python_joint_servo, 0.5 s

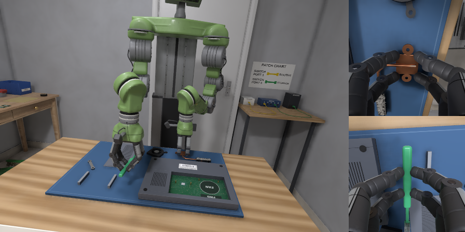R joints -4 3 76 26 132 128 -124, 579 -173 83, 5 -3 -100, -15 -99 3, 6, tips 18 -10 146, 18 12 146, -18 11 146, -18 -11 145. L joints -29 -31 66 79 118 150 144, 375 36 28, 0 0 -100, -100 6 0, 19, tips 18 17 146, 18 -18 146, -18 -19 146, -18 19 146. Torso joints 686. Base. Camera 1090 -68 426, -95 7 -31, 5 100 7
right.servo_j([-0.068, 0.060, 1.329, 0.447, 2.302, 2.238, -2.164])
right.gripper.move(0.006)
right.move_thumb(0.018, -0.010, 0.146)
right.move_index(0.018, 0.012, 0.146)
right.move_middle(-0.018, 0.011, 0.146)
right.move_ring(-0.018, -0.011, 0.145)
left.servo_j([-0.505, -0.538, 1.148, 1.373, 2.064, 2.614, 2.506])
left.gripper.move(0.019)
left.move_thumb(0.018, 0.017, 0.146)
left.move_index(0.018, -0.018, 0.146)
left.move_middle(-0.018, -0.019, 0.146)
left.move_ring(-0.018, 0.019, 0.146)
torso.move(0.686)
base.move(0.000, 0.000, 0.000)

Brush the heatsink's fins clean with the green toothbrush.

right.servo_j([-0.057, 0.053, 1.227, 0.667, 2.225, 1.838, -1.912])
right.gripper.move(0.000)
right.move_thumb(0.018, 0.016, 0.131)
right.move_index(0.018, -0.026, 0.122)
right.move_middle(-0.018, -0.025, 0.123)
right.move_ring(-0.018, 0.024, 0.123)
left.servo_j([-0.474, -0.612, 1.454, 1.223, 1.839, 2.712, 2.261])
left.gripper.move(0.005)
left.move_thumb(0.018, -0.013, 0.129)
left.move_index(0.018, 0.025, 0.119)
left.move_middle(-0.018, 0.024, 0.119)
left.move_ring(-0.018, -0.024, 0.119)
